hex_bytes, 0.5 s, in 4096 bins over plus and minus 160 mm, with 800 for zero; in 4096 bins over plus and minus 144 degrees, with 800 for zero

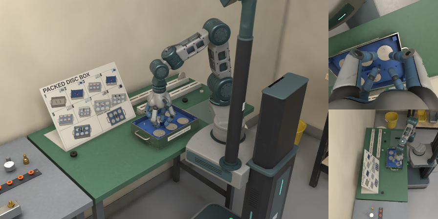R -18 923 1452, 0 100 0, -93 0 36, 47, tips 0 -33 158, 34 0 158, 0 33 157, -33 0 158. Base. Camera 1022, 0 51 86, 100 0 0

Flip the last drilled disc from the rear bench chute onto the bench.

2688D176C7FF7FE7CDB44800800800800800800800800800800800800800800800
